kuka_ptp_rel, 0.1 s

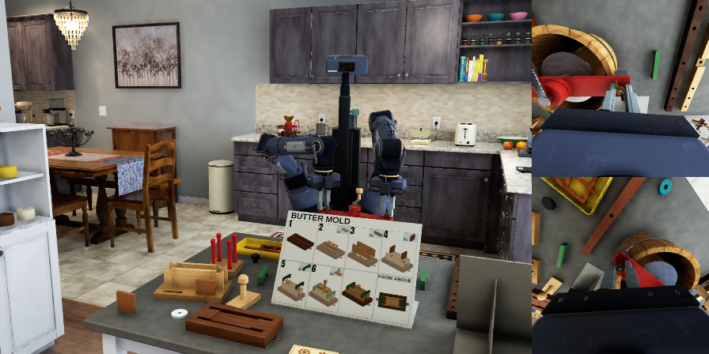R joints -1 58 59 65 -59 96 -161, 532 -5 235, 0 1 -100, -57 82 1, 16. L joints -29 44 -45 65 10 79 157, 569 220 236, 0 0 -100, 26 97 0, 16. Torso joints 481. Base. Camera 2261 247 669, -95 -26 -18, -26 97 0

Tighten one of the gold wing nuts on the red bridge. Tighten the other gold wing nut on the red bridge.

R: PTP_REL {A1 -0.40, A2 -0.61, A3 -1.30, A4 0.12, A5 1.00, A6 -0.70, A7 11.89}
R: GRIP(0.0)
L: PTP_REL {A1 1.22, A2 -1.02, A3 2.76, A4 0.21, A5 -1.83, A6 -0.36, A7 -10.94}
L: GRIP(0.0)
SET_torso({t1 -1.3})
